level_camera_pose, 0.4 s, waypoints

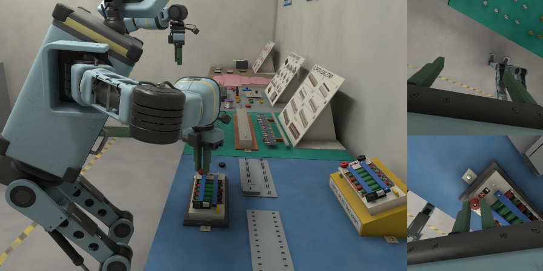R 3 405 903, 0 100 0, 78 0 -62, 18. L -113 186 1604, 0 100 0, 16 0 -99, 110. Base. Camera 1257, 1 32 95, 100 -2 0
R501601476500600500578500438018 L472546651500600500516500401110 B500500500

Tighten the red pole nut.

R501601476500600500547500412010
